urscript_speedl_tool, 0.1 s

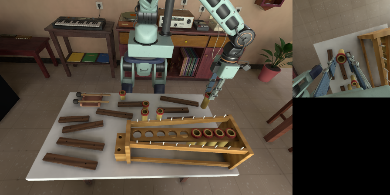R 347 459 510, -1 100 0, 4 0 -100, 39. Base. Camera 1376, 4 71 71, 100 -5 0

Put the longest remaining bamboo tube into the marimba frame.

speedl(in_tool([-0.083, 0.096, -0.192, 0.00, 0.00, 0.00]), a=5)
rq_move(199)
set_base([0.000, 0.000, 0.00])
